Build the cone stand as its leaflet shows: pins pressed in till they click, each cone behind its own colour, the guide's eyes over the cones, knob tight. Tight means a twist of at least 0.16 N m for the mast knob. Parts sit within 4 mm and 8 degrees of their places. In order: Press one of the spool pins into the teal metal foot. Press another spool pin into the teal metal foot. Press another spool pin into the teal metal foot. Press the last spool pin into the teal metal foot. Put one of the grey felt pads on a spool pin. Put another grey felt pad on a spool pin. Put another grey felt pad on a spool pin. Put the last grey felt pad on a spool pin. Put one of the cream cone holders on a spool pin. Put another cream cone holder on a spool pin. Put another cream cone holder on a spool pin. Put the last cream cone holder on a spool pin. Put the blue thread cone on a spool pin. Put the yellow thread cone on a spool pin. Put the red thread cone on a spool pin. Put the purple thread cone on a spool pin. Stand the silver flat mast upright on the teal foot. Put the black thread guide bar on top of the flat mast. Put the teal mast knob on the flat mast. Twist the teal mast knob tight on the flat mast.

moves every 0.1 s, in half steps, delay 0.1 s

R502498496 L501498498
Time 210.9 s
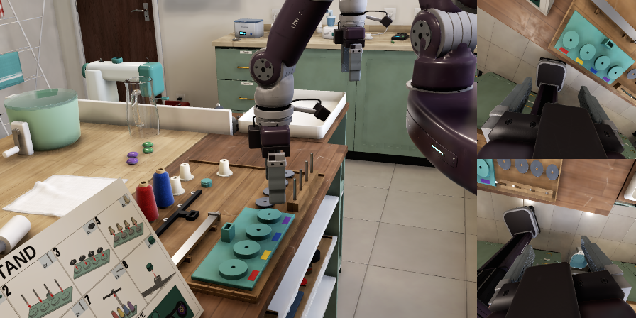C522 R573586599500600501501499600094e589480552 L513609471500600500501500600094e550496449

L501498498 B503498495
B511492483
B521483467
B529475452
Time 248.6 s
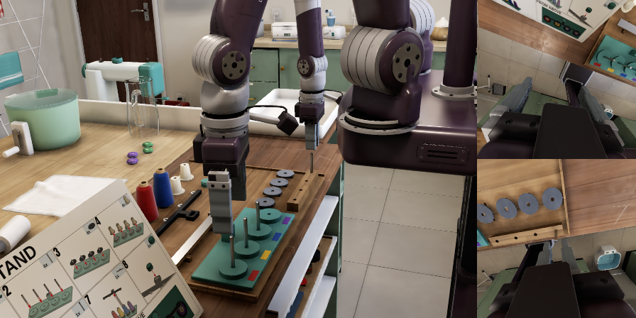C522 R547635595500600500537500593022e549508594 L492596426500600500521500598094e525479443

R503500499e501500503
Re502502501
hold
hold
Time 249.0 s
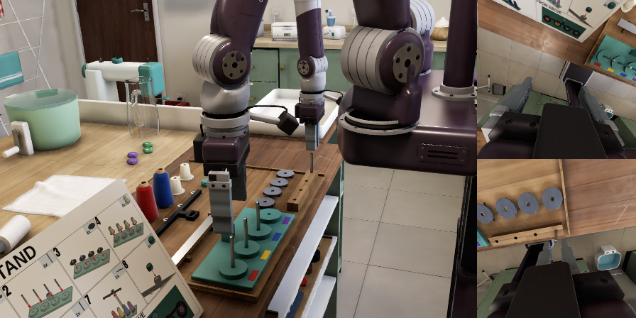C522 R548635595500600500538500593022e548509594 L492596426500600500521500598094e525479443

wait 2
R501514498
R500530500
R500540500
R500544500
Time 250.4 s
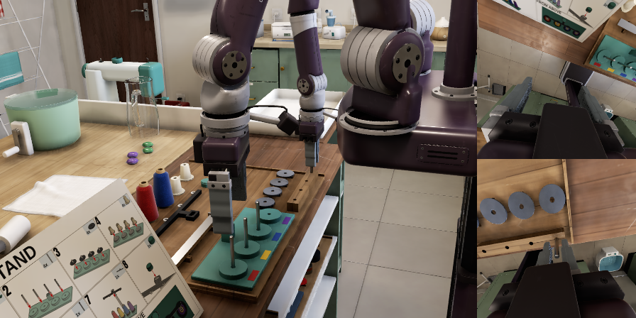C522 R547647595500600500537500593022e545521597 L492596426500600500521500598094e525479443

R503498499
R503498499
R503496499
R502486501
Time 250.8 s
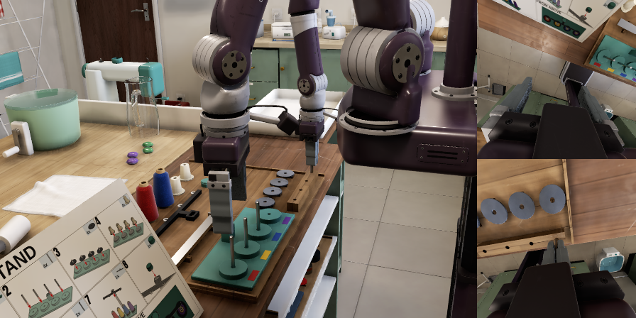C522 R547647595500600500537501593007e545521598 L492596426500600500521500598094e525479443

R500474500
R501464498
R503460499
R503466499
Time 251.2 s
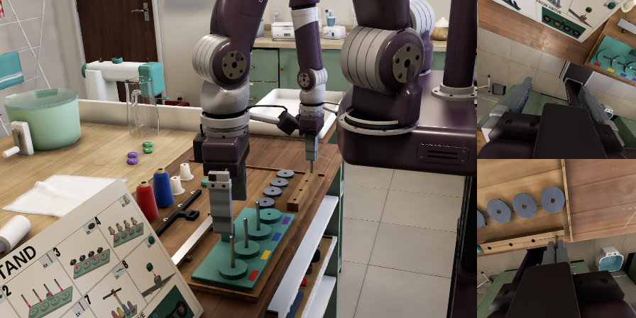C522 R547642595500600500537500593007e546516596 L492596426500600500521500598094e525479443

R503474499
R502486501
hold
hold
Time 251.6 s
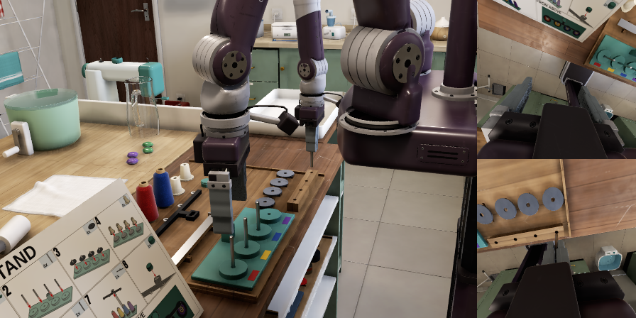C522 R547637595500600500537500593007e548510595 L492596426500600500521500598094e525479443

hold
R492498482
R481496464
R471496448502500501500
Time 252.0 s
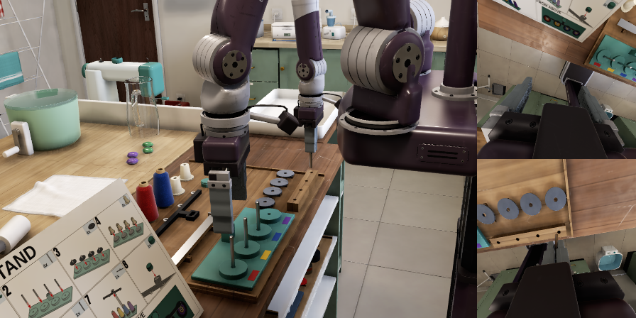C522 R546637592500600500537500593007e547510593 L492596426500600500521500598094e525479443

R462496432
R455494419500500500500
R451494414
R450496412
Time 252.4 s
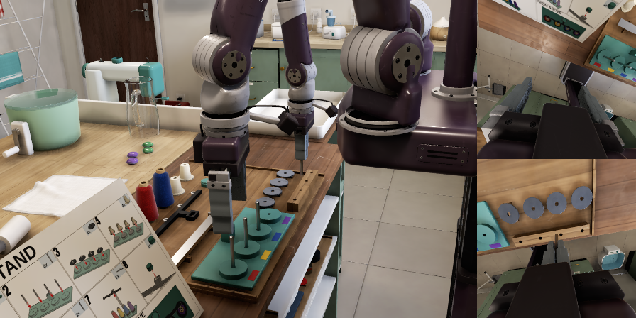C522 R537636576501600501538499593007e537510579 L492596426500600500521500598094e525479443

R450496412
R451494414
R451494414
R449496413499500502500
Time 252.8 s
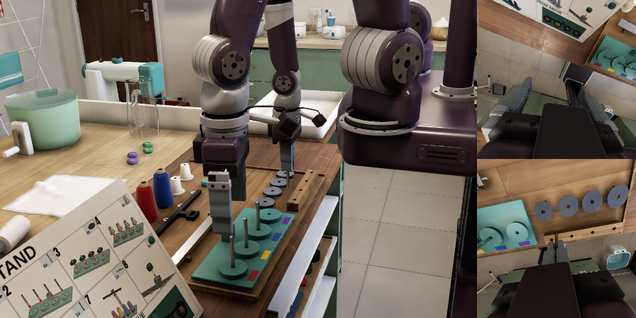C522 R525635557500600501538499593007e529509558 L492596425500600500521500598094e525479443

R452498417e479502425 Le502500501
R456500426
R460504440
R474510463
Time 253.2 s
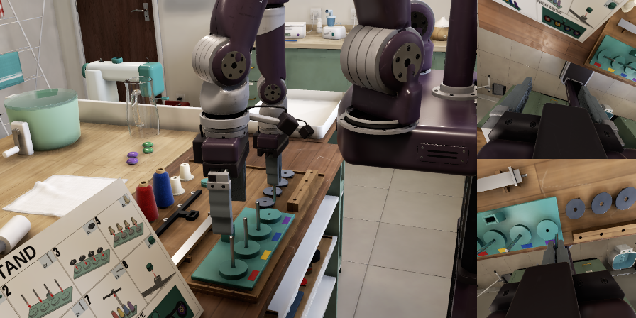C522 R516635539500600500538500593007e525509541 L492596425500600500521500598094e525479443

R490516485501500503500
R497514496
R502508501
Re488502498
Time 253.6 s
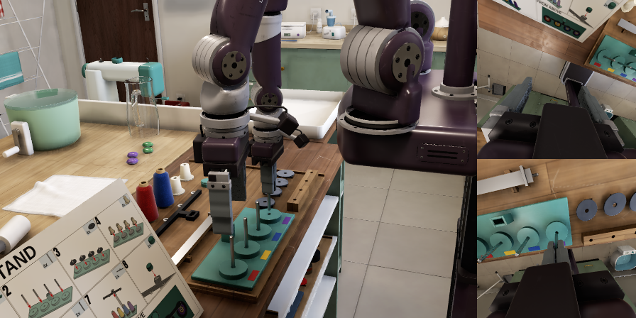C522 R513638535499600500538500593007e523513537 L492596425500600500521500598094e525479443

R502500501
Re488500498
Re489498499
Re489498499
Re489498499
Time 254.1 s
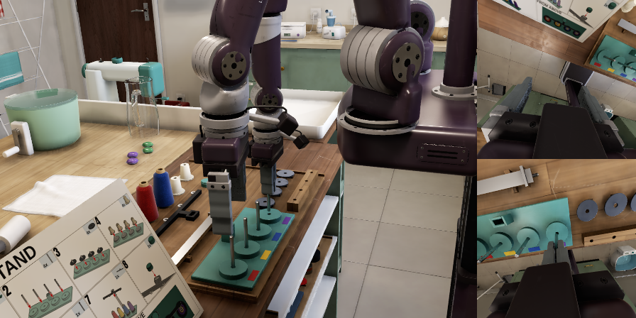C522 R513639535499600500538500593007e523513537 L492596425500600500521499598094e525479443

Re489498499
Re489498499
Re489498499
Re489498499
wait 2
R503504504e506506501 Le498500499
R503508504e504512502
R504510502e502512501 Le498500499
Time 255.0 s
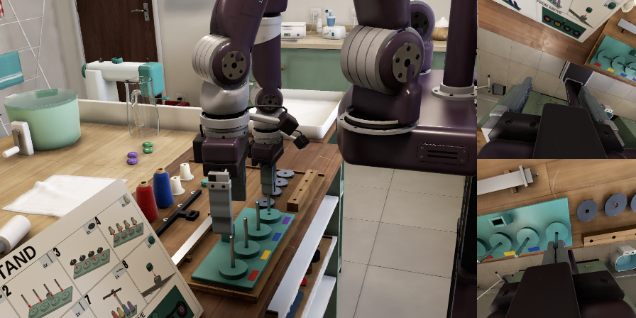C522 R513639535499600500538500593007e523514537 L492596425500600500521500598094e525479443

R504514502e500514500 Le496500498
R504516502e500518500 Le496500498
R504516502e500516500 Le496500498
R504514502
